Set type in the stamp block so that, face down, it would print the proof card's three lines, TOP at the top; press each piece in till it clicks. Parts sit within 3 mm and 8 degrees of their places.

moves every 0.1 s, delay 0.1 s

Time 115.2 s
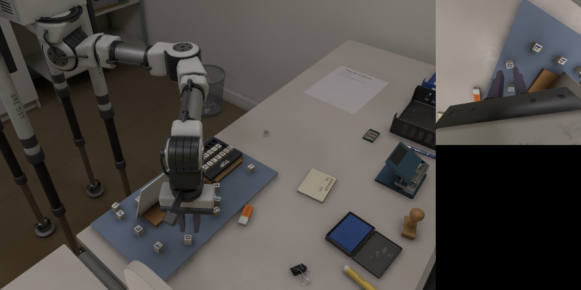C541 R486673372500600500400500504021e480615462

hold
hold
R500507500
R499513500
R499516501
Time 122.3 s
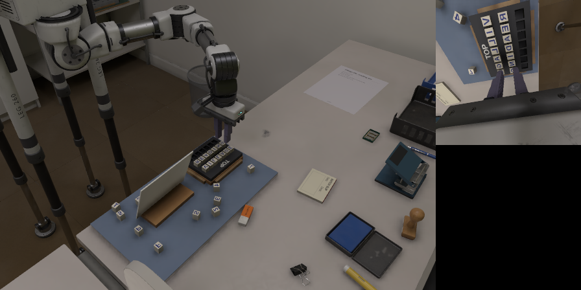C541 R506664440501600502420500560021e477613528

R496493440503492498500e520488443
R493497439503492498500e516492441
R489499439503492498500e512495439
R486502440503492498500e507497440
R481507442503491498500e503501439
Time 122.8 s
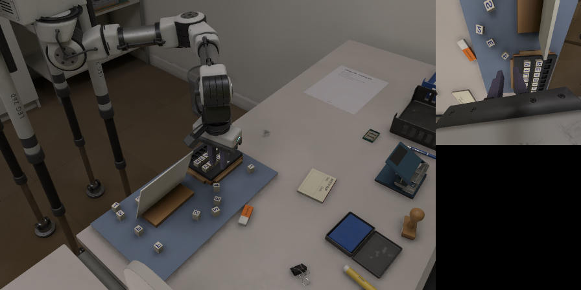C541 R501664407504600509411500546021e484608495

R477510446502491498500e499502443
R476514456502493499500
R478517468502494499500
R485517482501496499500
R492513493
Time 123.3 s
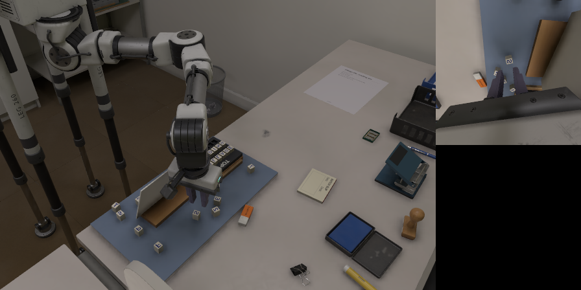C541 R490671389505599513407500536021e483611472

R497507498500499500500
hold
hold
hold
R500506501
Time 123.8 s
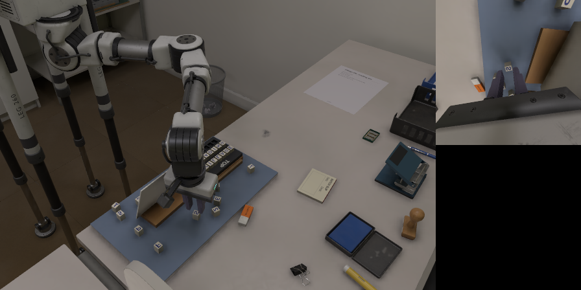C541 R489673389505599513406500535021e483612471

R500513501
R500515500e500504500
R500514500
R500509500
R500506500
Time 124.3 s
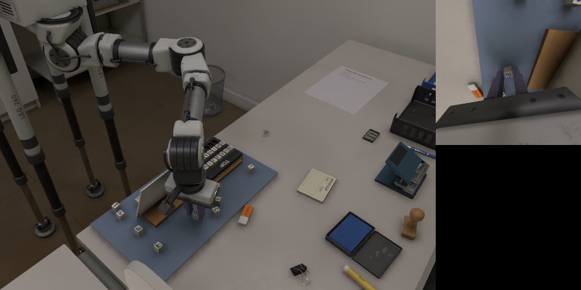C541 R489680389505599513406500535021e483615471

hold
hold
hold
R500500500500500500479
hold
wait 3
